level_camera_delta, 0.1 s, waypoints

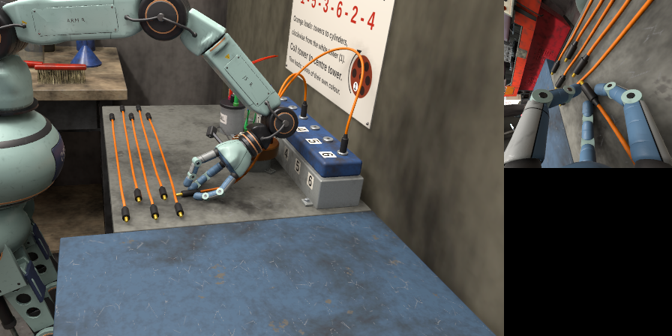R -88 532 1010, -74 57 -36, 52 82 25, 24, tips 0 -20 146, 17 10 146, -18 10 146. Base. Camera 552, 4 42 91, 100 -8 0

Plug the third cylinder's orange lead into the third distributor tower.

R500504500500501499501t500500500i500501500m500500500 B500500500
